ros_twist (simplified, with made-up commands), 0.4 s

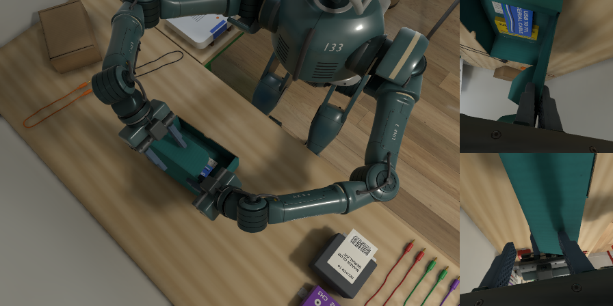R 554 -119 1028, 7 50 -86, -100 6 -4, 59. L 562 -63 948, -6 -84 -54, 100 -8 1, 7. Base. Camera 701 158 1725, -30 -22 -93, -55 83 -2

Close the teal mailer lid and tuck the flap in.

right_twist: {linear: {x: -0.013, y: 0.000, z: -0.041}, angular: {x: 0.01, y: 0.06, z: 0.01}}
right_gripper: {position: 0.060}
left_twist: {linear: {x: -0.008, y: 0.000, z: 0.000}, angular: {x: 0.00, y: -0.06, z: 0.00}}
left_gripper: {position: 0.000}
cmd_vel: {linear: {x: 0.000, y: 0.000}, angular: {z: 0.000}}
